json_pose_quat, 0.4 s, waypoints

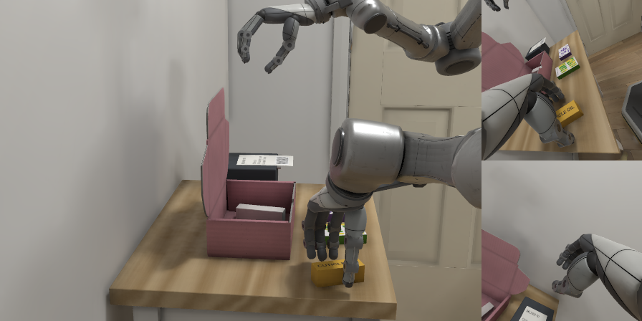R 527 -382 281, 43 18 -88, 90 -12 41, 33, tips 15 26 134, 25 75 135, 7 75 135, -11 76 131. L 441 28 27, 0 0 -100, -18 98 0, 76, tips 11 -4 134, 24 -95 135, 7 -97 135, -11 -97 131. Camera 645 935 449, -6 -96 -27, -100 6 0
{"right": {"position": [0.527, -0.382, 0.281], "rotation": [0.083, 0.714, 0.657, 0.225], "gripper": 0.033, "thumb": [0.015, 0.026, 0.134], "index": [0.025, 0.075, 0.135], "middle": [0.007, 0.075, 0.135], "ring": [-0.011, 0.076, 0.131]}, "left": {"position": [0.441, 0.028, 0.027], "rotation": [0.001, 0.091, -0.996, 0.000], "gripper": 0.076, "thumb": [0.011, -0.004, 0.134], "index": [0.024, -0.095, 0.135], "middle": [0.007, -0.097, 0.135], "ring": [-0.011, -0.097, 0.131]}}

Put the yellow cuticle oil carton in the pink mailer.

{"right": {"thumb": [0.014, 0.026, 0.134], "middle": [0.007, 0.076, 0.135]}, "left": {"position": [0.441, 0.029, 0.022], "rotation": [0.000, 0.091, -0.996, 0.000], "gripper": 0.061, "thumb": [0.012, -0.011, 0.134], "index": [0.025, -0.086, 0.135], "middle": [0.007, -0.089, 0.135], "ring": [-0.011, -0.089, 0.131]}}
